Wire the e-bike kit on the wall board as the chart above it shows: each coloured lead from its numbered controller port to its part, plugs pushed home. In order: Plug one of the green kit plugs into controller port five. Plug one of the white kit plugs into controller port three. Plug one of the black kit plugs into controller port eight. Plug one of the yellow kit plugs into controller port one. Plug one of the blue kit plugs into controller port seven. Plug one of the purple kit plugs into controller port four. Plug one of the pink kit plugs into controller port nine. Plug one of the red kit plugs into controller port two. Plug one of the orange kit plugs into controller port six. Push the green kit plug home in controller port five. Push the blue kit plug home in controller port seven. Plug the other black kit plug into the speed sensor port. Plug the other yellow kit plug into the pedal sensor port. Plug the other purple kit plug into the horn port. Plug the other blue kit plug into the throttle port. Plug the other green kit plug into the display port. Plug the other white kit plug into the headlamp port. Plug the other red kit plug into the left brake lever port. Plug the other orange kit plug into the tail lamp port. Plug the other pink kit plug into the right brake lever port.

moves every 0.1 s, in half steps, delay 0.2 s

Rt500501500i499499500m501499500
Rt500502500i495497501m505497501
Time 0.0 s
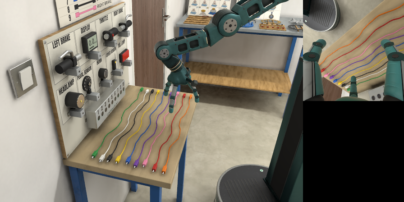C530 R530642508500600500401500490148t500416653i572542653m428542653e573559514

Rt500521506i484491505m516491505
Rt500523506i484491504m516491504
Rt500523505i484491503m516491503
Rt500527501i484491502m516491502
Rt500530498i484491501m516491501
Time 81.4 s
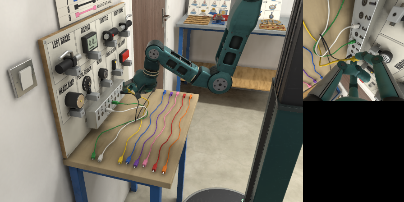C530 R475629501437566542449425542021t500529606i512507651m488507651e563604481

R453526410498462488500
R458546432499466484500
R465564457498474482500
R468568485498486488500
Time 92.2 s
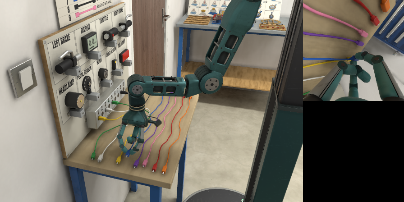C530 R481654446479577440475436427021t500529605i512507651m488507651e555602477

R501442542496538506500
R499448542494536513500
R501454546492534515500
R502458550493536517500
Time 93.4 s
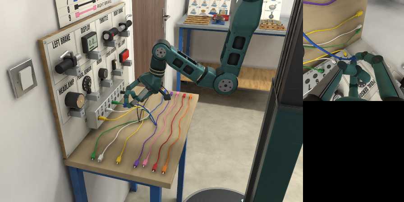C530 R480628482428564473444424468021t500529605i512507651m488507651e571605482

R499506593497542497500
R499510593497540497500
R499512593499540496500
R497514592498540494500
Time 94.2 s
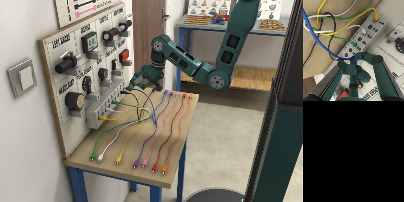C530 R480632520427568511433426507021t500529605i512507651m488507651e564604488

R477568527495516485500
R471560514
R468540506
R472520505
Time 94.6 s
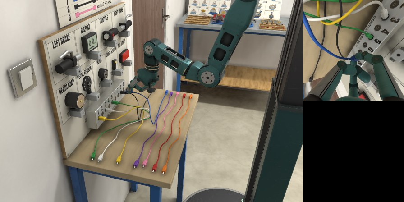C530 R477645529437575519428434522021t500529605i512507651m488507651e557602492

R483504506
R494500502
hold
hold
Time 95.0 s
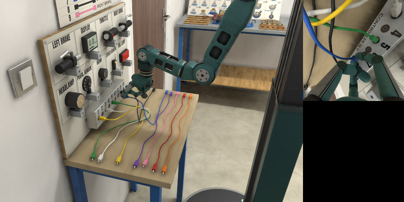C530 R472649530437575519428434521021t500529605i512507651m488507651e554601493

R500500500
hold
R494500502499500503500
R491498503
R488500502
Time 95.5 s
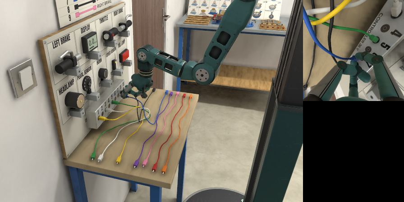C530 R471649530437575519428434522021t500529605i512507651m488507651e554601493

R488500502
R486500503
R483500506
R477500508
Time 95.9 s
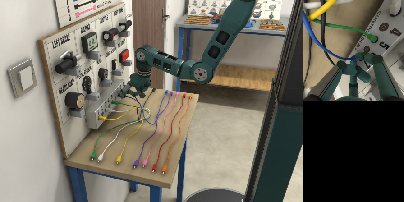C530 R470648531436575519428434522021t500529605i512507651m488507651e552600494

R473500509
R468500511t500499498
R466502511
R469502508t500500499
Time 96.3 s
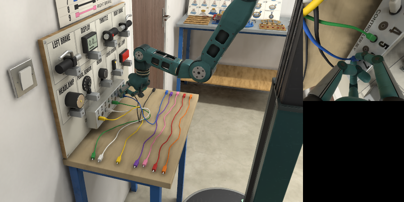C530 R467649532437575519428434522021t500529605i512507650m489506650e549599495

hold
R477500508
R485500505t500500502
R485500505
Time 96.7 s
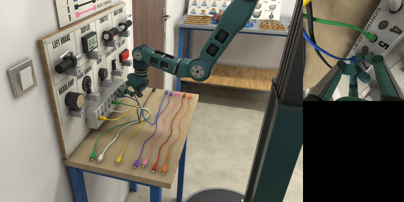C530 R467649532437575519428434522020t500529604i512507650m489507650e549598496

hold
hold
hold
Rt500500497i506504499m494504499
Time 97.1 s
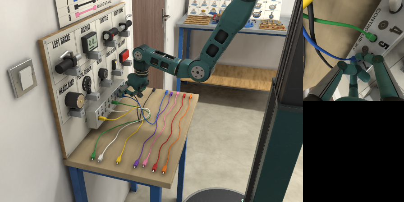C530 R467649532437575519428434522021t500529606i512507650m489507650e549599495

Rt500500498
Rm494504499
Ri507504500m493504500
Rt500500501i509505503m491505503
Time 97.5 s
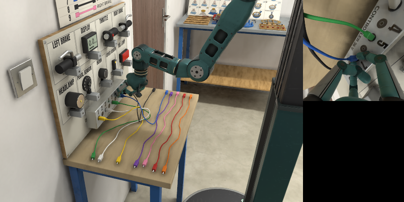C530 R465649532436575519428434522026t500529604i515509648m485509648e548598496

Rt500500502i511506505m490506505
Ri507504504m494504504
Rt500500502i504502503m497502503
Ri502501503m499501503
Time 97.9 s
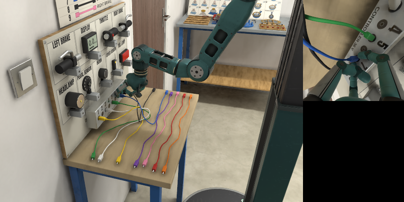C530 R466649532436575519428434522032t500529605i520511649m481511649e549598496

Ri499499503m501499503
Ri498499502m502499502
Ri497498501m502499501
R497500503i498499499m501499499
R510484499i500500499m499501498
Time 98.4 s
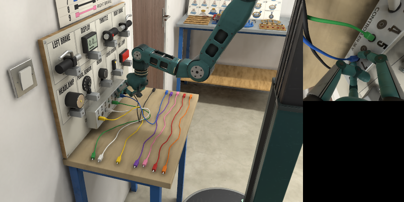C530 R466648532436575519429433522027t500529607i517510651m484509651e549598496

R527466497500504500500i503502498m495503498
R543456502500516500500i502501500m498501500
R551456515500528500500i501501502m499500502
R544472519500528500500
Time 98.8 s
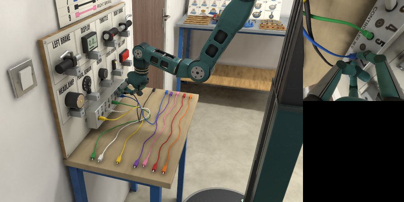C530 R469644532436575520429433523029t500529606i517510650m482510649e552600494

R523490513m501499502
R506500504
hold
hold
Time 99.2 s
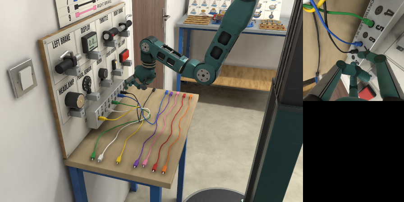C530 R476639535440575529433433533030t500529607i518510652m482510652e555601493

R516496505500508500500
R534494512501518502500
R549494521501528504500
R556494530501534504500
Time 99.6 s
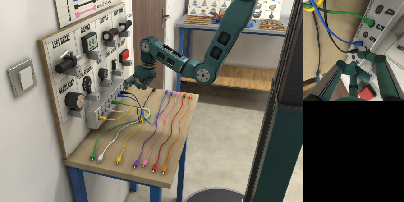C530 R478639536441575531435433536029t500529606i518510652m483510652e557602493

R561496532501536504500
R562498534501538504500
R562500534501538502500
R560500535501538502500
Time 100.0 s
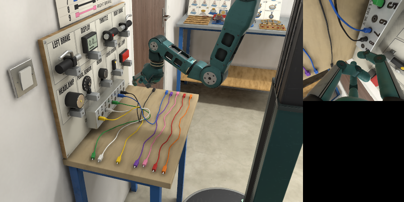C530 R490638542448573545446431549029t500529607i518510652m483510652e565604490

R559502533501538502500
R558502533500538500500
R556504534499538498500
R553508533497538499500
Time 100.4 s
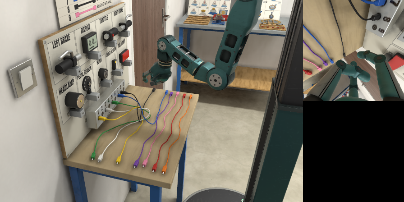C530 R505638550463572559465431563029t500529607i518510652m483510652e569605488

R551512532497538499500
R546514529497538499500
R541516528495538497500
R536520526494538496500
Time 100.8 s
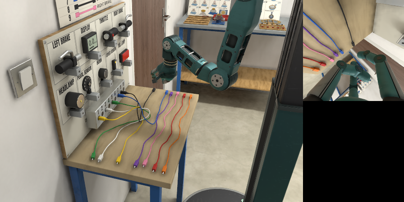C530 R515640556478573564480432571029t500529606i518510652m483510652e570605489

R531528523494536496500
R527534523497536497500
R522538520497538499500
R516540518499538498500
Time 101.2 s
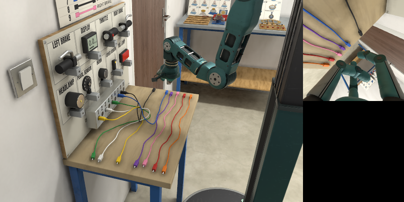C530 R523645561497576565498435576029t500529607i518510652m483510652e569604491

R511540513500532500500
R505534509500524500500
R500526506500518500500
R499520504500512500500
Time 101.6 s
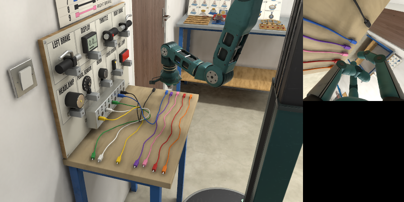C530 R526653564514576563516435575029t500529606i518510652m483510652e566603494

hold
R500504500498502501500
hold
hold
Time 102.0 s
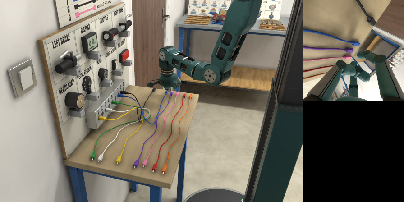C530 R526656565519576562522435573029t500529607i518510652m483510652e565603495

R501510497
R503522497503500501500
R503538497
R501544497500500500500
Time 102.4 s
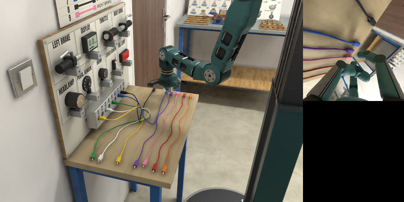C530 R526658565519577561522436574029t500529606i518510652m483510652e565603495

R499532498
R498512501
R496502501
R494500502
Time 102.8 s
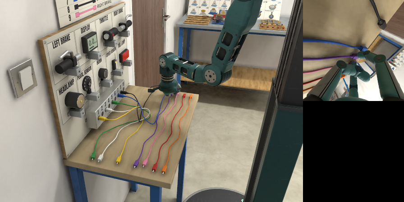C530 R527665565519576562522436573029t500529607i518510652m483510652e565603495

R496502501i499500501
hold
R500502500
hold
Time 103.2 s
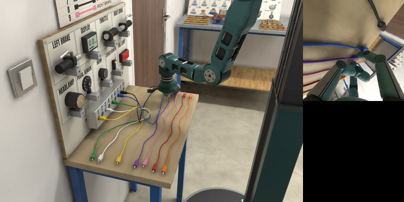C530 R526665565519577562522436573029t500529607i517510653m483510652e565603495

hold
hold
Ri487493494m512493495
Ri486492493m514492493
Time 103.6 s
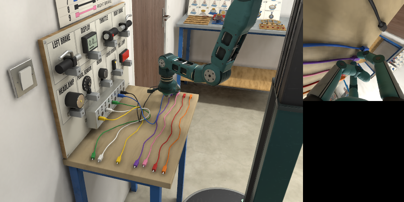C530 R526665565519577562522436573029t500529606i517510653m483510652e565603495

Ri486492492m514492492
Ri487492492m513492492
hold
hold
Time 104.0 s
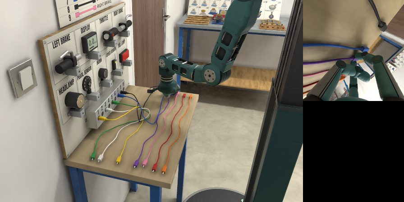C530 R526665565519577562522436573021t500529607i512507651m488507651e565603495

hold
hold
Rt500500497
hold
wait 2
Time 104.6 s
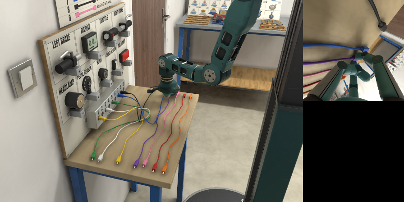C530 R526665565519577562522436573021t500529605i512507651m488507651e565603495

R499476498
R497448492500498500500
R491424484500488500500
R484416476500478500500
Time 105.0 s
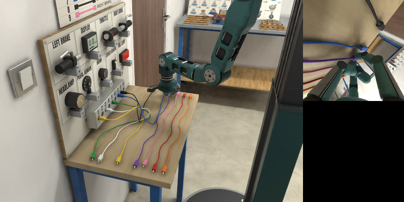C530 R526660564518577562522436573021t500529604i512507651m488507651e565603495

R480420471503470501500
R477432468504464501500
R475442468509462503500
R475448468513464506500
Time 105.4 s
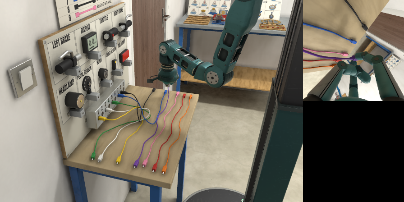C530 R520643558502575566505434575021t500529604i512507651m488507651e567604491

R474454466514466510500
R471458463513464508500
R468464460513462506500
R462470456510462505500
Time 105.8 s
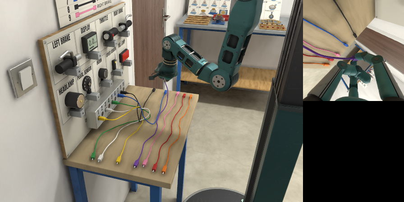C530 R515634552483569570493428569021t500529604i512507651m488507651e572605486

R458478451508462504500
R454482446505462503500
R453488442504460501500
R450492439504460501500
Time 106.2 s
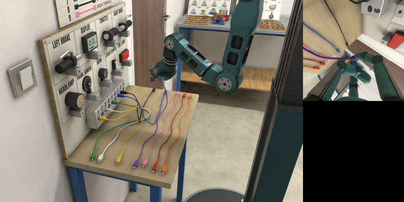C530 R506629542463564567477424560021t500529604i512507651m488507651e575605483

R447498437502460499500
R444502434501460497500
R442506433501460497500
R441508431501460496500
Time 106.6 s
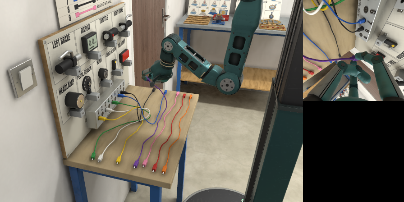C530 R495628529446563555461423550021t500529604i512507651m488507651e574605482

R442512433500460494500
R442514433500460494500
R442518435497460492500
R444526441497462491500
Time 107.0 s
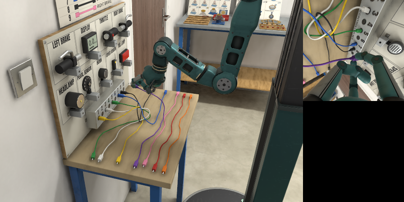C530 R482630514435565539445424536021t500529604i512507651m488507651e569605483

R452546457497468484500
R460564473496476480500
R463566491497486484500
R466558505
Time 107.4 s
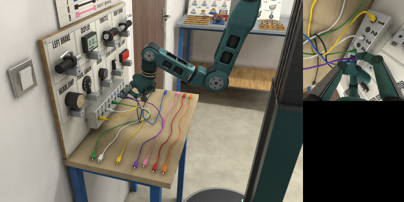C530 R472639504435573522431431523021t500529604i512507651m488507651e560603484

R470538510499498498500
R473518509
R483506506
hold
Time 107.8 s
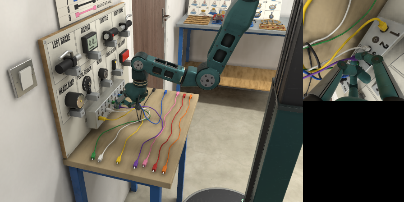C530 R465648506437575520428434522021t500529604i512507651m488507651e553601485

hold
hold
hold
R496498499
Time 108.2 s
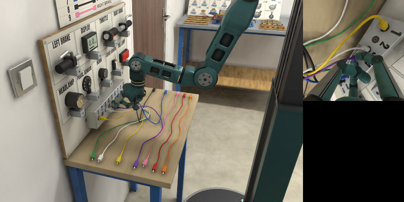C530 R464648506437575520428434522021t500529604i512507651m488507651e553601486

R492498501500498500500
R490500501
R489500504
R487500504
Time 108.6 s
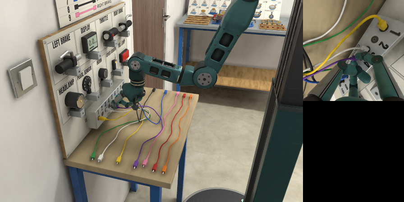C530 R463648506437575519428434521021t500529604i512507651m488507651e551601486

R483498506
R479500507
R473500507
R467502509t500500502
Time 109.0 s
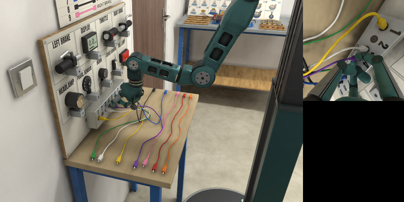C530 R462648507437575519428434521021t500529604i511507650m488507650e549600487

R465502510
R470502510
Rt500500498
R477500508
